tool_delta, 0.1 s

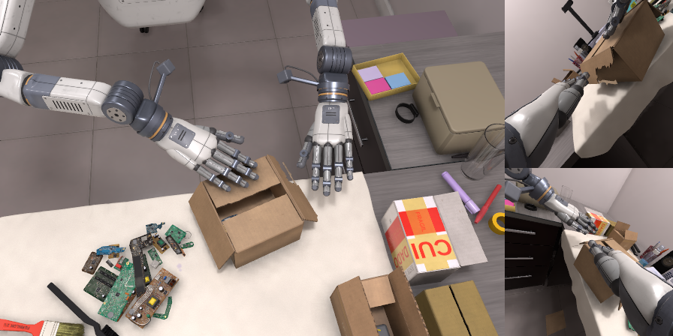R -77 762 466, 28 95 10, 85 -21 -48, 29, tips 56 103 74, 26 141 100, 5 154 102, -17 145 97, -40 121 88. L 150 797 468, 8 91 -40, 17 38 91, 29, tips 56 -104 74, 26 -141 100, 4 -153 102, -18 -144 98, -40 -121 88. Camera 1584, 0 86 50, 100 0 0

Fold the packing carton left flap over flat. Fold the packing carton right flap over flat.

R491498488499496499501t500500501i501501497m500500500r500500500l500502497 L500500500500500500501t500500501i501498497m500500500r500500500l500498498
